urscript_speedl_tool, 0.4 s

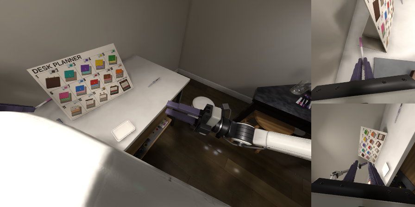R 54 345 250, -91 0 41, 0 100 0, 40. L -629 438 313, 25 84 49, 91 -3 -42, 8. Base. Head 24 52. Camera 1345, 0 78 62, 100 0 0

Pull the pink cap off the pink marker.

speedl(in_tool([0.000, 0.000, 0.000, 0.00, 0.00, 0.00]), a=5) # right
rq_move(175) # right
speedl(in_tool([-0.080, 0.167, -0.140, -0.88, -0.45, 0.62]), a=5) # left
rq_move(254) # left
set_base([0.000, 0.000, 0.000])
set_head([0.00, 0.00])
